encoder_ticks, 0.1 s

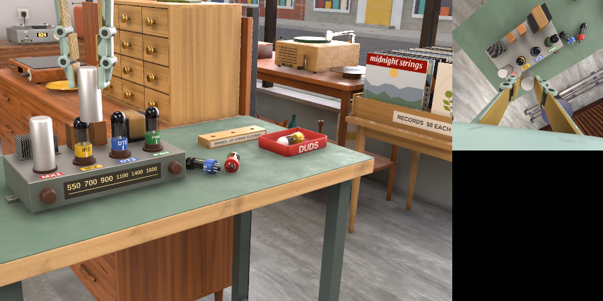R joints 3 44 78 0 58 38, 931 -44 243, -1 0 -100, -65 -76 0, 38. Torso joints 145. Camera 88 278 393, 76 -56 -31, -59 -81 2
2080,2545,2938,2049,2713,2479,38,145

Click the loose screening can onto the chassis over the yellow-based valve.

2080,2578,2851,2051,2761,2455,0,145
